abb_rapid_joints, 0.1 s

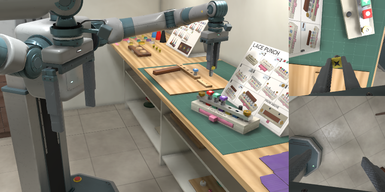R joints -1 116 20 120 -59 92 -145, 400 -450 1072, 0 0 -100, 0 -100 0, 128. L joints 96 56 -79 98 -85 105 7, 597 375 968, 0 0 -100, -60 -80 0, 23. Torso joints 593. Base. Camera 774 -987 1382, -32 86 -39, 94 35 0
T_ROB_R: MoveAbsJ [-1.5,115.8,20.0,119.6,-58.7,91.7,-145.0], vmax, fine, tool0;
T_ROB_R: g_MoveTo 128.0;
T_ROB_L: MoveAbsJ [95.6,55.6,-79.5,98.3,-84.7,104.7,6.5], vmax, fine, tool0;
T_ROB_L: g_MoveTo 22.9;
Set_torso [593.5];
Set_base [0.0,0.0,0.0];

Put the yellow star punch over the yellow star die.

T_ROB_R: MoveAbsJ [-1.4,115.9,20.1,119.5,-58.5,91.9,-145.1], vmax, fine, tool0;
T_ROB_L: MoveAbsJ [98.0,47.3,-82.1,93.4,-83.9,103.4,11.1], vmax, fine, tool0;
T_ROB_L: g_MoveTo 0.0;
Set_torso [591.8];
